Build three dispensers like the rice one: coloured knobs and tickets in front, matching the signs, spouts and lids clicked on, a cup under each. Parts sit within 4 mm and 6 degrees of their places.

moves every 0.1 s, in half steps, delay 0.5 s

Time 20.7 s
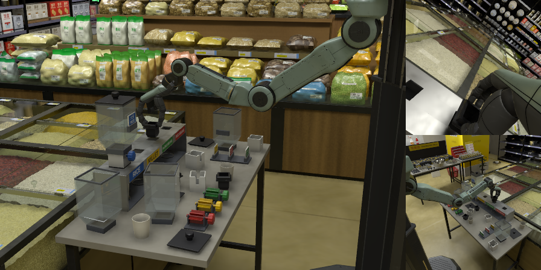C518 R448645732498600499405498530043t519524648i530585650m508586650r486551568e556610695

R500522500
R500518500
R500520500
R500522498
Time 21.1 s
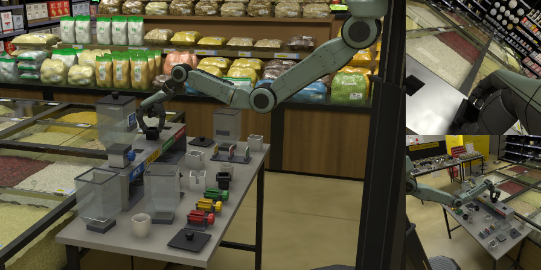C518 R448651732498600500405498530043t519524648i530585650m508586650r486551568e557611695

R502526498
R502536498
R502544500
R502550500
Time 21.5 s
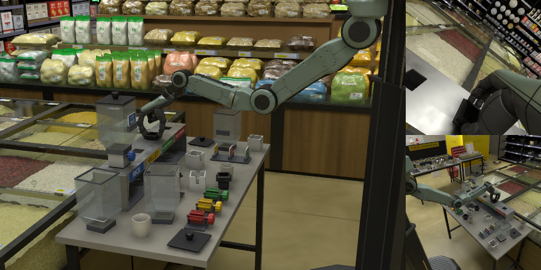C518 R448656732498600500405498530043t519524648i530585650m508586650r486551568e558612694

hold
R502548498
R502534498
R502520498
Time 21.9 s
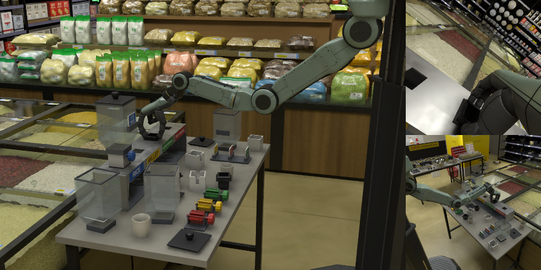C518 R448657732496600500405496530043t519523648i530585650m508586649r486551568e558612694

R502508498
R502500498
R502498498
hold
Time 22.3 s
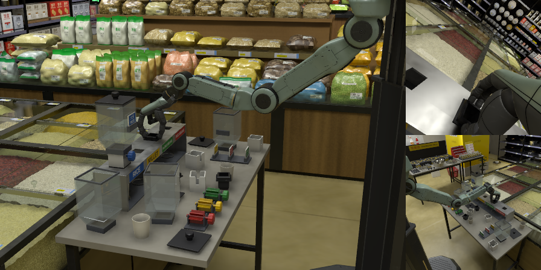C518 R448657732496600500405496530043t519523648i530585650m508586649r486551568e558611694

hold
R500498500
Rt503525494i499488497m500488496r500501500
Rt501509499i500496499m500496499r500501500
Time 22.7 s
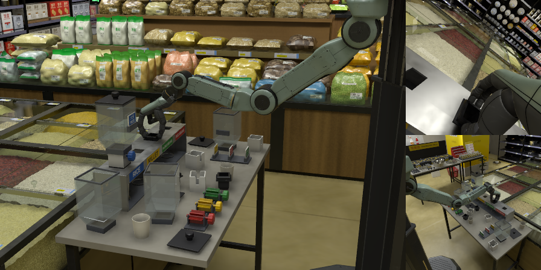C518 R448657732498600500405498530043t519523648i530585650m508586649r486551568e558612694

Rt500499500i500501500m500501500r500499500
Rr500499500
Rt500499500m500501500
Ri500501500m500501500
Rt500498500i500503500m500503500
Rt501495500i500508500m500506500r500499503
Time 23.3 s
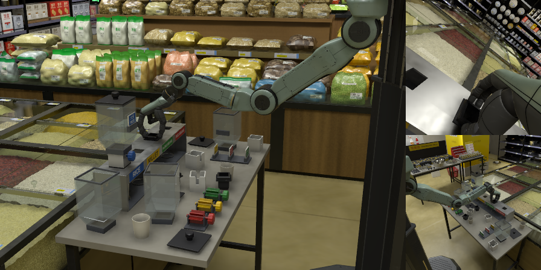C518 R448657732498600500405498530044t518523649i530586650m508587650r486552567e558612694

Rt501492500i500510500m500509500r500499506
Rt501494500r500497508
Rt500497500r500499507
Rr500500506
